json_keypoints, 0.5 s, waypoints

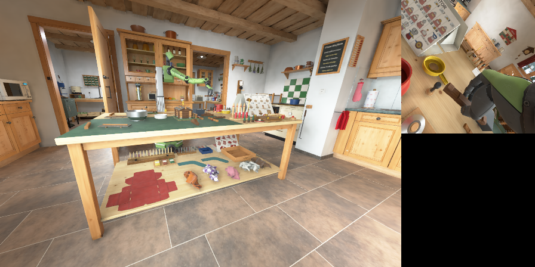R 473 -674 998, -21 -6 -98, 27 -96 0, 15, tips 15 30 124, 25 60 125, 7 60 125, -10 43 56. Base. Camera -387 -2405 988, 38 88 -27, 92 -39 2
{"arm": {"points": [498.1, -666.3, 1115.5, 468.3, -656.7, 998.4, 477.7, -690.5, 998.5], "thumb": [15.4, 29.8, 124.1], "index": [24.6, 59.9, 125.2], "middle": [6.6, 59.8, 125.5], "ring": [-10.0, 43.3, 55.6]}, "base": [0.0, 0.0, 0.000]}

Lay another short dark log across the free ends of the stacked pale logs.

{"arm": {"points": [497.8, -668.9, 1114.0, 469.6, -666.2, 997.0, 475.1, -685.9, 997.0], "thumb": [16.8, 45.6, 119.2], "index": [22.8, 52.9, 123.3], "middle": [6.0, 51.7, 122.1], "ring": [-10.0, 42.8, 56.0]}, "base": [-47.3, -1.1, 0.046]}
